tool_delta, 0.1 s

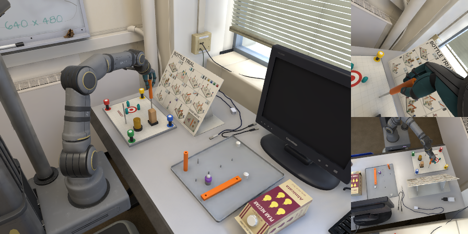R -132 616 1094, 0 100 0, 46 0 89, 11, tips 13 27 105, 20 50 105, 5 52 105. Base. Camera 1541, -1 60 80, 100 1 0

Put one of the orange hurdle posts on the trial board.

R500500534500500500489t501505499i499497499m500498499 B500500500
